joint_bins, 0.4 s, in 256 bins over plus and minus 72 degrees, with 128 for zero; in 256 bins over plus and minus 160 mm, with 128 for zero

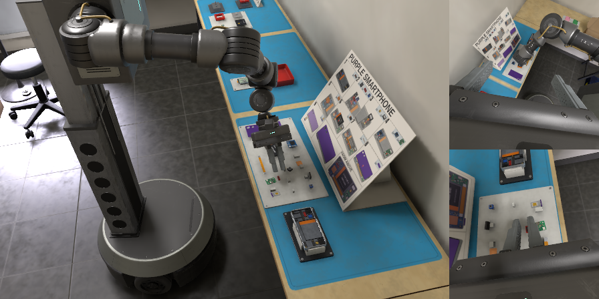R joints 87 4 -137 82 -82 -16 68, 547 -305 51, 20 -65 -73, -96 -29 0, 14. L joints 127 37 -60 127 -72 21 -40, 395 69 603, 38 -65 -66, -89 -46 -6, 110. Torso joints 816. Base. Camera 459 -1164 958, -6 72 -69, 100 1 -7

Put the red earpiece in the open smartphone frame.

126 124 123 120 131 136 130 31 128 128 128 128 128 128 128 255 128 128 128 128
